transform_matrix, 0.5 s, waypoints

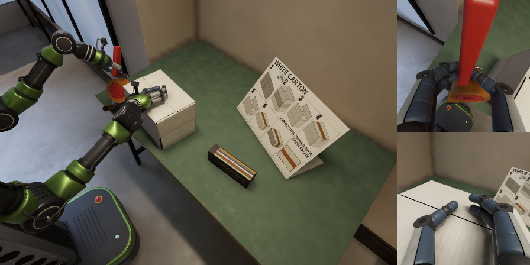R 643 21 209, 95 27 -19, 31 -90 30, 20, tips 0 -19 146, 12 18 147, -12 17 146. L 552 257 204, 45 30 -84, 55 -84 0, 16, tips 0 18 145, 12 -15 146, -12 -16 147. Base. Camera 359 -618 855, 35 47 -81, 80 -60 0
right matrix: 0.090 0.314 0.945 0.643 0.343 -0.901 0.266 0.021 0.935 0.300 -0.189 0.209; gripper: 0.020; thumb: 0.000 -0.019 0.146; index: 0.012 0.018 0.147; middle: -0.012 0.017 0.146
left matrix: 0.706 0.545 0.453 0.552 0.457 -0.838 0.297 0.257 0.542 -0.003 -0.841 0.204; gripper: 0.016; thumb: 0.000 0.018 0.145; index: 0.012 -0.015 0.146; middle: -0.012 -0.016 0.147
base: 0.000 0.000 0.000

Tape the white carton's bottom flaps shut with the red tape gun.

right matrix: 0.087 0.315 0.945 0.643 0.356 -0.896 0.266 0.022 0.931 0.313 -0.190 0.202; gripper: 0.025; thumb: 0.000 -0.025 0.147; index: 0.012 0.019 0.147
left matrix: 0.551 0.492 0.674 0.522 0.354 -0.869 0.345 0.261 0.756 0.048 -0.653 0.272; gripper: 0.001; thumb: 0.000 -0.004 0.134; index: 0.012 0.005 0.139; middle: -0.012 0.001 0.139
